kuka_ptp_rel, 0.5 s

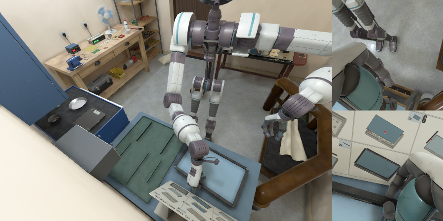R joints 46 0 -43 72 8 -76 68, 764 140 46, -7 31 -95, 93 -33 -18, 2, tips 24 42 133, 27 72 136, 9 56 79. L joints 83 88 -91 124 91 -77 -108, 413 463 209, 39 24 -89, 69 56 46, 25, tips 21 -35 153, 30 -81 155, 6 -81 155. Torso joints 565. Base. Camera 1038 142 992, -59 -33 -74, -38 92 -10

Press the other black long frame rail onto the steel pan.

R: PTP_REL {A1 -0.54, A2 -0.12, A3 -0.34, A4 -0.80, A5 -1.14, A6 0.83, A7 0.61}
R: GRIP(0.5)
L: PTP_REL {A1 0.01, A2 0.02, A3 0.01, A4 0.09, A5 -0.03, A6 -0.02, A7 0.08}
L: GRIP(25.0)
